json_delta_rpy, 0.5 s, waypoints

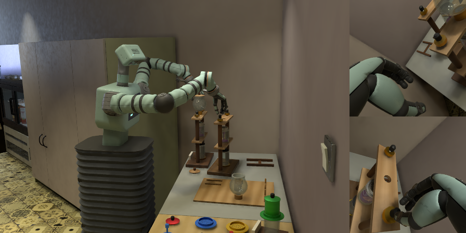R 578 -42 339, 0 0 -100, 71 70 0, 13, tips 13 27 104, 18 52 105, 3 52 105. L 396 361 344, -1 0 -100, -97 25 0, 38, tips 13 -14 105, 18 -64 105, 3 -64 105. Base. Camera 736 -1928 697, -20 96 -20, 98 20 -3

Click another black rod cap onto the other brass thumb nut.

{"right": {"position": {"x": 0.5, "y": 0.3, "z": -5.0}, "grip": 0.00, "thumb": {"thumb_x": 0.1, "thumb_y": 7.4, "thumb_z": 0.5}, "index": {"index_x": 0.0, "index_y": -9.9, "index_z": 0.1}, "middle": {"middle_x": 0.0, "middle_y": -9.8, "middle_z": 0.1}}, "left": {"position": {"x": 0.1, "y": -0.1, "z": 0.1}, "thumb": {"thumb_x": 0.1, "thumb_y": 0.3, "thumb_z": 0.0}, "index": {"index_x": 0.0, "index_y": -0.1, "index_z": 0.0}, "middle": {"middle_x": 0.0, "middle_y": 0.8, "middle_z": 0.0}}, "base": {"forward": 0.1, "left": 0.0, "turn_left": 0.0}}
